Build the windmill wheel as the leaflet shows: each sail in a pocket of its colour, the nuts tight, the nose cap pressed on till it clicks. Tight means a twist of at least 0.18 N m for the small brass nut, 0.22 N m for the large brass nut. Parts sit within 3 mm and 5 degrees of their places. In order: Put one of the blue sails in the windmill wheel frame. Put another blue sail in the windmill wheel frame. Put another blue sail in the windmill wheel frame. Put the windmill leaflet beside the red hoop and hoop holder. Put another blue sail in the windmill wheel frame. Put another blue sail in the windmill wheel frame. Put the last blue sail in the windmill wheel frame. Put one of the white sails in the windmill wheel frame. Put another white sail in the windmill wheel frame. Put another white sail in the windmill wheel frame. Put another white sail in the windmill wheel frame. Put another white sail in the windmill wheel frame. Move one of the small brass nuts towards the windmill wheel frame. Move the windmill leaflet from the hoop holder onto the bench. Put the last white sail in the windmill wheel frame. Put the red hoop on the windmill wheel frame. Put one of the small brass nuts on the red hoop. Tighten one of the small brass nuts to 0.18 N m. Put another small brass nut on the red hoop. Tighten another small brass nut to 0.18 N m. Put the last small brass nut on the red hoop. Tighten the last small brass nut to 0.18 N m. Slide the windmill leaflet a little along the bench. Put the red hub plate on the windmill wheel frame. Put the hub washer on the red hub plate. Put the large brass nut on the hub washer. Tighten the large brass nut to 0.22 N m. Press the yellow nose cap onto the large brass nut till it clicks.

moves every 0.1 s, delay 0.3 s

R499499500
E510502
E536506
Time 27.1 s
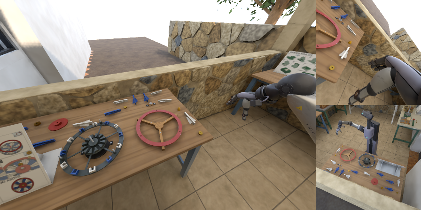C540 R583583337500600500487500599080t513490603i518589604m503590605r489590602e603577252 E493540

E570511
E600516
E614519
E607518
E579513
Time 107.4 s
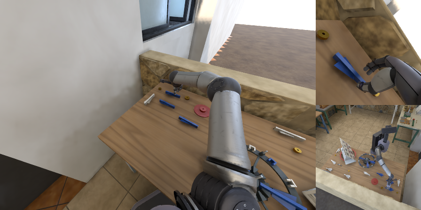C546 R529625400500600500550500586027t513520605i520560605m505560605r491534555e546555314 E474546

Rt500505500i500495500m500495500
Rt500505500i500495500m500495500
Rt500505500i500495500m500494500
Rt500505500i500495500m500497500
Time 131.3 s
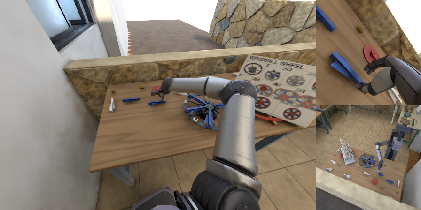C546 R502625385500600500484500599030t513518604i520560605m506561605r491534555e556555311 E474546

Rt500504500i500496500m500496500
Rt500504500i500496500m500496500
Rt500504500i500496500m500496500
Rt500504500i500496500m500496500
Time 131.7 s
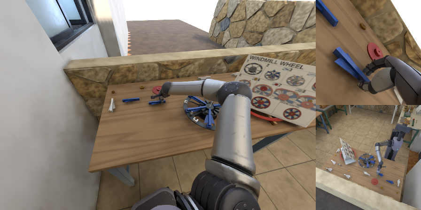C546 R501630385500600500484500599021t513522604i520556605m506557605r491534555e555557312 E474546

Rt500504500i500496500m500496500
Rt500504500i500496500m500496500
Rt500505500i500495500m500496500
Rt499500500i501500500
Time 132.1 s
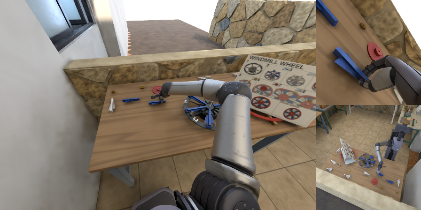C546 R502630385500600500485500599010t513528605i520550605m506551605r491534555e554557312 E474546

Rt500506498i500498499m499498499
R500499499t501512496i499495498m499497498r500500498
R500497499t502516494i498493497m499495497
R500488499r500500497
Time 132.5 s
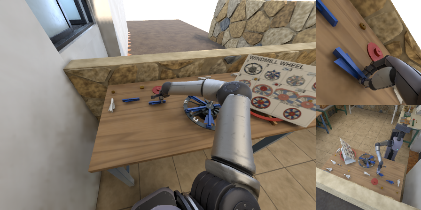C546 R501630385500600500485500599007t513528605i520548606m506548605r491534555e554556312 E474546

R500475499i498492497m500493497
R502460498500501500500r500500498
R504447498500503500500r500500498e510485489
R508439497500507500500e511483487
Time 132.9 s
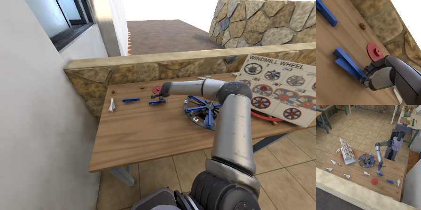C546 R502628385500600500485500599005t513531604i520549605m505549605r491534553e555555312 E474546

R514435496500511499500t501514495r500500498e510482486
R520438495500516499500e509481486
R526444495500520500500r500501498
R529454495500523500500
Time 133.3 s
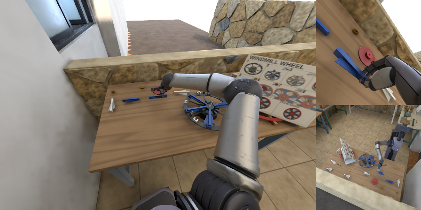C546 R503612385500600500489500599005t513531604i519548605m506548605r491534551e558550308 E474546

R531464495500524500500
R531473494500524499500r500501498
R531480494500525500500
R531485494500525500500
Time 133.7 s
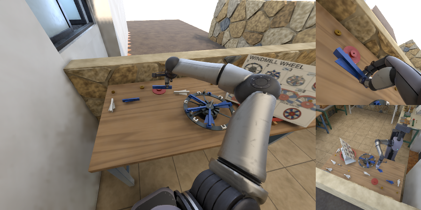C546 R512594383500600500512500599005t513530604i519548605m506548605r491535548e561544303 E474546

R532489494500525500500
R532492495500524499500e504499496
R532495494500524499500
R531497494500524499500
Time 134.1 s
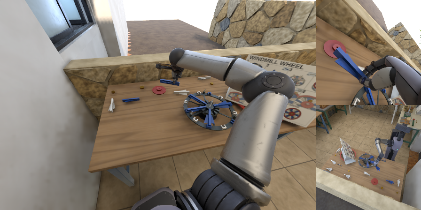C546 R521588382500600500535500593005t513530604i519548605m506548605r491536547e562542301 E474546

R531498494500525500500
R531498495500525500500
R531498495500525500500
R531499494500524499500
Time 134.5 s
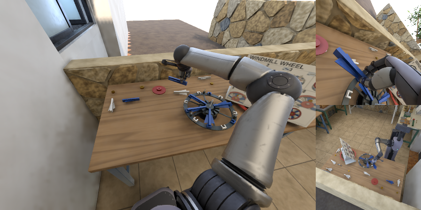C546 R533586380500600500562500578005t513530604i519548605m506548605r491536547e564542300 E474546

R531499494500524499500
R531499494500524499500e501503502
R531499494500525500500
R532500494500525500500
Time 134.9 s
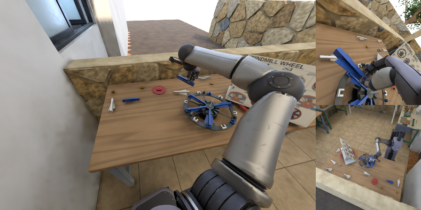C546 R542586379500600500580500560005t513530604i519548605m506548605r491536547e564541299 E474546

R532499494500525500500
R531499495500524500500
R531500495500524499500
R531503494500524499500
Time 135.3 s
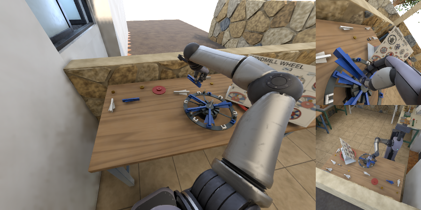C546 R553586377500600500593500536005t513530604i519548605m506548605r491536547e564542300 E474546

R531506494500525499500
R531512494500525500500
R531519494500525500500e501516509
R529530495500523500500
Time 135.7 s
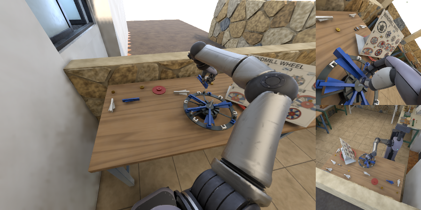C546 R565587376500600500600500505005t513530604i519548605m506548605r491536547e563543301 E474546

R526543495500520499500
R519549496500514499500
R512549497500509499500
R505538498
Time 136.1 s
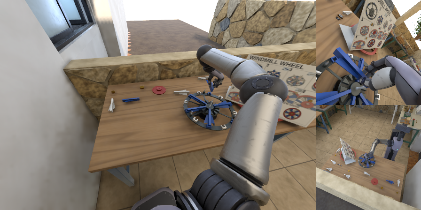C546 R574592374500600500598500480005t513530604i519548605m506548605r491536547e563547304 E474546

R501523498
hold
hold
hold
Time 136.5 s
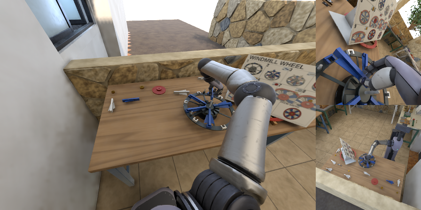C546 R579609373501600500594499467005t513530604i519548605m506548605r491536547e564554306 E474546

hold
R499502499502499499500
R499506499502498498500
R499511499503498497500
R499513499
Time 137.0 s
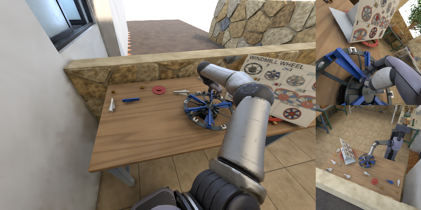C546 R579611373501600500594499467005t513530604i519548605m506548605r491536547e564554306 E474546

R499513499501499498500
R499512499
hold
hold
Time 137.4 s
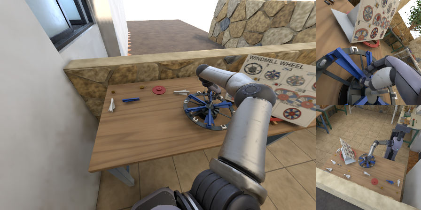C546 R579614374503600502595498469005t513530604i519548605m506548605r491536547e565555306 E474546

hold
hold
R500500499t501510497i499494498m499495498
Rt500503499i500498499m500498499
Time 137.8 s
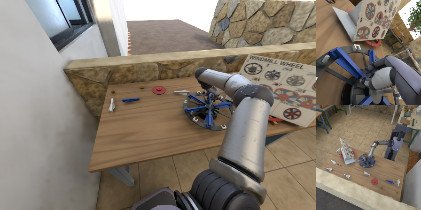C546 R579617374504600502595497469005t513530604i519548605m506548605r491536547e565555306 E474546

Rt500499500i500501500m500501500
Rt500498500i500502500m500502500
R499499499t500497500i500504500m500504500
R499497499t500496500i500504500m500504500e503503499
R497488499500499500500t500489500i500512500m500512500r500499504
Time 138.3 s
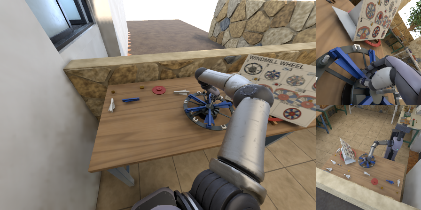C546 R579618374504600502595497469008t513529605i520549605m505549605r491536547e565556306 E474546

R493478500500497500500t500488500i500512500m500512500r500498505
R481474502500492500500t500490500i500510500m500510500r500498507
R468478503500486500500
R456487505500480500500r500500503
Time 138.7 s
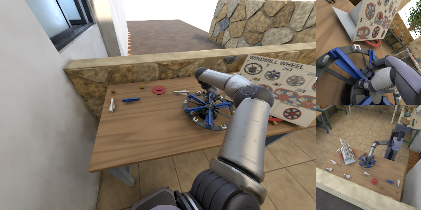C546 R579616374504600502595497470023t513522605i520558605m505557605r491535549e565555306 E474546

R450493506500477501500r500500502
R447497506500475501500
R446498506500475501500e490493503
R445499506499474500500e488495504
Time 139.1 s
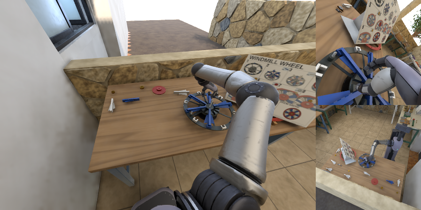C546 R569610375504600503599497485037t512514605i520565605m505565605r491534554e563551305 E474546

R445499507499474500500
R445499507499474501500
R445499507500475501500
R446499507500475501500
